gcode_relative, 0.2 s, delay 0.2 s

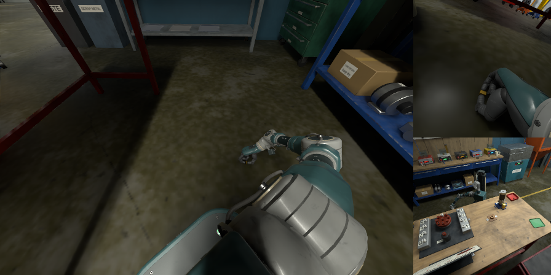R 294 -495 -5, -22 25 -94, 75 66 0, 3, tips 18 33 106, 19 58 107, 6 43 72, -10 40 64, -21 39 57. Base. Head -38 50. Camera 111 -51 750, 51 -39 -77, -62 -79 0

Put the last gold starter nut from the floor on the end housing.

G91 G1 X0.5 Y0.6 Z7.8 A0.0 B0.0 C0.0 S0.2
M100 (thumb) -0.4 -0.9 0.4
M100 (middle) 0.0 0.0 -1.7
M100 (ring) 0.0 0.0 -1.4
M100 (little) -0.2 0.4 -1.2
